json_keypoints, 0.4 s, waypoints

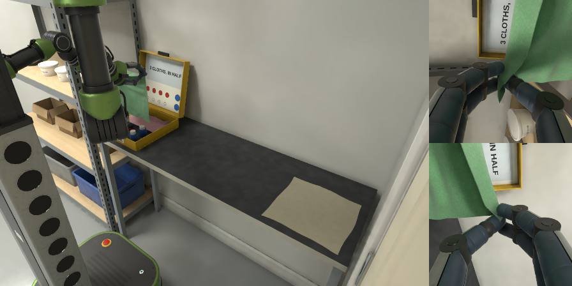R 418 18 313, 96 0 -28, 28 0 96, 0, tips 0 -3 146, 12 4 148, -12 3 146. L 417 231 309, 96 0 -28, -28 0 -96, 0, tips 0 5 146, 12 -4 146, -12 -6 148. Base. Camera -310 -882 718, 68 50 -54, 60 -80 2
{"right": {"points": [302.7, 17.4, 346.6, 415.1, 17.7, 303.5, 420.7, 17.7, 322.7], "thumb": [0.0, -2.6, 145.6], "index": [11.5, 4.3, 147.9], "middle": [-11.5, 2.6, 145.9]}, "left": {"points": [302.3, 230.7, 342.5, 414.7, 230.8, 299.3, 420.3, 230.8, 318.5], "thumb": [0.0, 5.1, 146.0], "index": [11.5, -3.9, 146.4], "middle": [-11.5, -5.5, 147.6]}, "base": [0.0, 0.0, 0.000]}

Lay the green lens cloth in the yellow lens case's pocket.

{"right": {"points": [354.5, 26.5, 285.7, 452.5, 27.7, 215.7, 462.8, 27.7, 233.1], "thumb": [0.0, 14.0, 136.4], "index": [11.5, -11.8, 140.0], "middle": [-11.5, -7.5, 141.0]}, "left": {"points": [349.3, 240.3, 278.7, 447.9, 241.2, 209.6, 458.0, 241.3, 226.9], "thumb": [0.0, -13.4, 136.0], "index": [11.5, 8.2, 140.8], "middle": [-11.5, 10.8, 140.0]}, "base": [0.0, -0.2, 0.000]}
